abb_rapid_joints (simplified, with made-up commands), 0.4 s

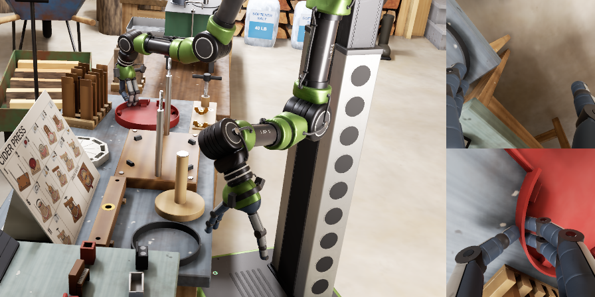R joints 53 14 71 -7 -63 -162, 365 -594 22, -10 27 -96, -34 89 29, 0, tips 0 -8 144, 12 9 147, -12 8 146. L joints 29 -4 107 -41 -102 -98, 356 452 121, 0 0 -100, -50 86 0, 126, tips 0 75 145, 12 -74 147, -12 -74 147. Torso joints 655. Base. Camera 838 1478 905, -35 -83 -44, -93 35 8
T_ROB_R: MoveAbsJ [52.7,13.9,71.4,-7.0,-63.0,-161.6], v10, fine, tool0;
T_ROB_R: g_MoveTo 0.0;
T_ROB_R: Set_thumb [0.0,-8.3,144.2];
T_ROB_R: Set_index [11.5,8.9,146.5];
T_ROB_R: Set_middle [-11.5,8.5,146.4];
T_ROB_L: MoveAbsJ [28.9,-3.8,107.5,-40.9,-101.5,-98.0], v10, fine, tool0;
T_ROB_L: g_MoveTo 126.1;
T_ROB_L: Set_thumb [0.0,75.2,145.4];
T_ROB_L: Set_index [11.5,-74.1,146.5];
T_ROB_L: Set_middle [-11.5,-74.1,146.5];
Set_torso [655.2];
Set_base [0.0,0.0,0.0];

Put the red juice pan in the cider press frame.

T_ROB_R: MoveAbsJ [54.8,28.0,50.0,-1.4,-72.3,-165.5], v300, fine, tool0;
T_ROB_R: Set_thumb [0.0,12.0,133.6];
T_ROB_R: Set_index [11.5,-10.6,136.4];
T_ROB_R: Set_middle [-11.5,-11.1,136.4];
